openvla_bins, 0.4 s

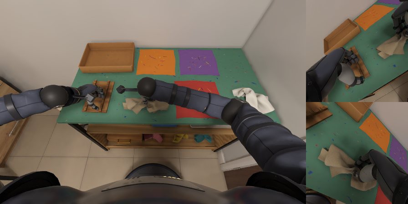R -36 -1 684, 0 66 75, -1 -75 66, 0, tips 15 42 123, 21 56 125, 4 54 124, -12 49 121, -28 53 109. L -254 -2 628, 12 53 84, -13 85 -51, 50, tips 15 -14 125, 21 -79 126, 4 -79 125, -12 -80 122, -28 -82 109. Base. Head 0 58. Camera 1404, 0 -53 -85

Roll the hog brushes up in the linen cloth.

128 128 128 126 128 128 1 128 128 128 128 128 128 128 128 128 128 129 128 128 128 128 128 128 128 128 128 128 132 128 128 128 128 128 128 128 128 128 128 128 128 128 128 128 128 128 128 128 128
